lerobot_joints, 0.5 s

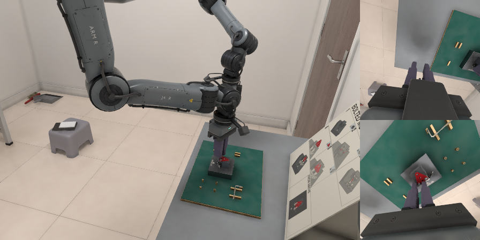R joints 1 -1 -36 81 0 -82 -113, 360 -13 71, 0 0 -100, -52 -86 0, 12. L joints 46 41 -85 96 -66 -34 136, 362 202 122, 0 0 -100, 0 -100 0, 20. Torso joints 654. Base. Camera 380 -804 629, -18 85 -49, 97 22 3
{"right_j1.pos": 1.3, "right_j2.pos": -1.1, "right_j3.pos": -35.9, "right_j4.pos": 80.7, "right_j5.pos": 0.4, "right_j6.pos": -82.2, "right_j7.pos": -113.5, "right_grip.pos": 13, "left_j1.pos": 46.0, "left_j2.pos": 41.1, "left_j3.pos": -84.9, "left_j4.pos": 96.2, "left_j5.pos": -66.2, "left_j6.pos": -34.3, "left_j7.pos": 136.1, "left_grip.pos": 21, "t1.pos": 653.7, "forward.pos": 0.0, "left.pos": 0.0, "turn_left.pos": 0.0}

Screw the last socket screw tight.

{"right_j1.pos": 1.3, "right_j2.pos": -1.1, "right_j3.pos": -36.0, "right_j4.pos": 80.6, "right_j5.pos": 0.4, "right_j6.pos": -82.1, "right_j7.pos": -113.4, "right_grip.pos": 0, "left_j1.pos": 46.0, "left_j2.pos": 41.1, "left_j3.pos": -84.9, "left_j4.pos": 96.2, "left_j5.pos": -66.2, "left_j6.pos": -34.3, "left_j7.pos": 136.1, "left_grip.pos": 21, "t1.pos": 653.7, "forward.pos": 0.0, "left.pos": 0.0, "turn_left.pos": 0.0}
